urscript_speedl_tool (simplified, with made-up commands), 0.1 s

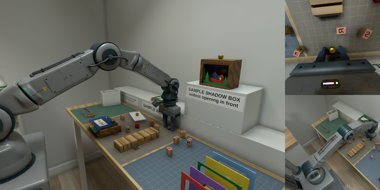R 130 394 807, 0 100 1, -59 -1 81, 42. Base. Camera 408, 0 26 96, 100 2 0

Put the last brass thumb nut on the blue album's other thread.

speedl(in_tool([-0.001, 0.001, -0.007, 0.00, 0.00, 0.00]), a=5)
rq_move(250)
set_base([0.000, 0.000, 0.00])
